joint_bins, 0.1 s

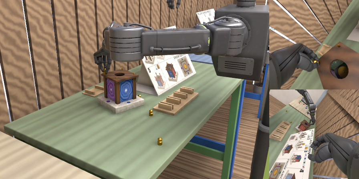R joints 163 70 -139 99 137 -80 -39, 421 -319 383, 0 0 -100, 45 89 0, 21, tips 12 23 104, 20 56 105, 6 56 105, -8 33 55, -18 33 50. L joints 92 49 -96 108 62 -54 44, 561 131 156, 7 -1 -100, -90 43 -7, 4, tips 13 -30 104, 20 -45 105, 5 -49 105, -9 -36 47, -18 -35 43. Torso joints 742. Base. Camera -65 1072 502, 43 -83 -36, -89 -46 -1

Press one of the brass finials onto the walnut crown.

128 128 128 128 128 128 128 66 128 128 128 128 128 128 128 128 128 128 128 128 128 128 128 128 128 128 129 128 127 128 0 128 134 131 129 125 129 128 125 130 128 128 128 128 128 128 128 128 128 128
